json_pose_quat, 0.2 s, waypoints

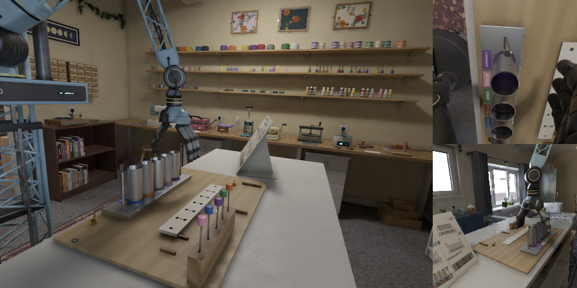R 521 330 146, 1 0 -100, 100 9 1, 151, tips 0 -88 176, 30 85 179, 0 86 178, -30 86 179. Base. Camera 1042 -391 369, -42 88 -21, 90 44 5
{"arm": {"position": [0.521, 0.330, 0.146], "rotation": [0.001, 0.675, 0.738, 0.004], "gripper": 0.151, "thumb": [0.000, -0.088, 0.176], "index": [0.030, 0.085, 0.179], "middle": [0.000, 0.086, 0.178], "ring": [-0.030, 0.086, 0.179]}, "base": [0.000, 0.000, 0.000]}

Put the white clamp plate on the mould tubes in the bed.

{"arm": {"position": [0.533, 0.321, 0.177], "rotation": [0.001, 0.678, 0.735, 0.002], "gripper": 0.133, "thumb": [0.000, -0.078, 0.176], "index": [0.030, 0.076, 0.179], "middle": [0.000, 0.076, 0.178], "ring": [-0.030, 0.076, 0.179]}}
